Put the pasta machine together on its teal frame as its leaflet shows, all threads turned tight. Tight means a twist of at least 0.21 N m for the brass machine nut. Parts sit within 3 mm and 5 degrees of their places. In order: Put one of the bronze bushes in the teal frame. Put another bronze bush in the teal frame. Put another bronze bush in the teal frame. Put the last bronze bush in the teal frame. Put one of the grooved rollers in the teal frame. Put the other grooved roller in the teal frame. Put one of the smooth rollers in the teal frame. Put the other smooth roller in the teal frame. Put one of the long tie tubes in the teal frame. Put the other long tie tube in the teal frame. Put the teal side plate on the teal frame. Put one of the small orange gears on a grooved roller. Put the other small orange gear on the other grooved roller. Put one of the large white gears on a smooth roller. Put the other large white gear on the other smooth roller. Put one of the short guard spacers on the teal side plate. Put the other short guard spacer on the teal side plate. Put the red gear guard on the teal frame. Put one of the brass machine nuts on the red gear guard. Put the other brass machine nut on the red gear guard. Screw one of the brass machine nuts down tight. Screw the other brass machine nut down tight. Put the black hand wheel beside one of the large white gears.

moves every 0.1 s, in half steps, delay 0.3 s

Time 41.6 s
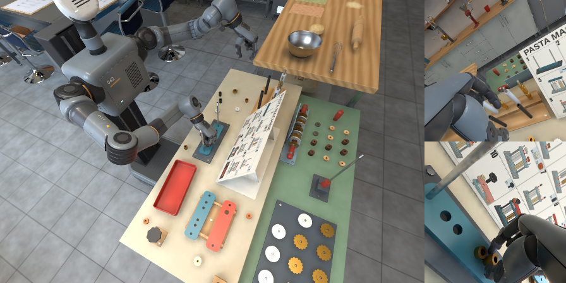C557 R482704375484594469590501457006t517530623i525560624m506545564r486543557e418632328 L531634448500600500402500519020t517479623i526429625m506456575r487460567e469638517

R498498499
hold
hold
R501502498
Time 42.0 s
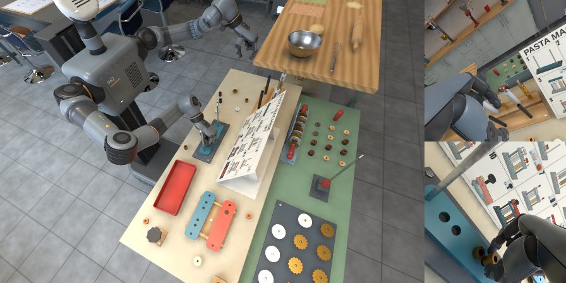C557 R482703374484594469590501457006t516530624i525561625m506545564r486543557e418632328 L531633448500600500402500519020t517479623i526429625m506456575r487460567e469638517

R504506498
R503510499
R500510500
Rt502507498i499492498m500500499
Ri499494498
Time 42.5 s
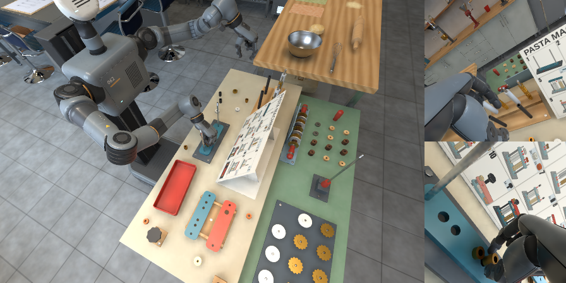C557 R483704374484594469590501457006t516530624i525561625m506545565r486543557e418632328 L531633448500600500402500519020t517479623i526429625m506456575r487460567e469638517

hold
hold
R497500501
R497496501
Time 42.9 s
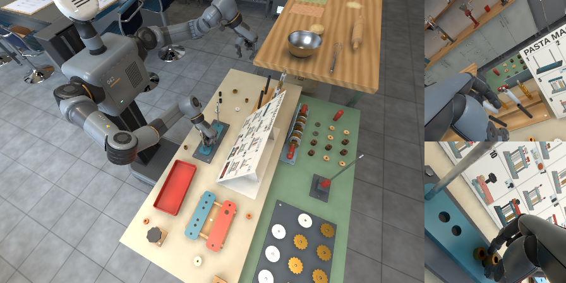C557 R483704374484594469590501457006t516530624i525560625m506545564r486543557e418632328 L531633448500600500402500519020t517479623i526429625m506456575r487460567e469638517

R500494500
R500492500e502490501
hold
hold
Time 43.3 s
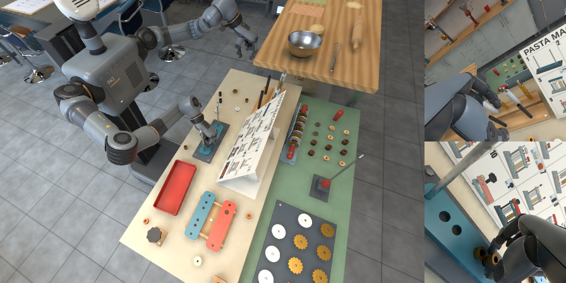C557 R483704374484594469590501457006t516530623i525561625m506545564r486543557e418632328 L531634448500600500402500519020t517479623i526429625m506456575r487460567e469638517

R500500500
hold
hold
R498502499
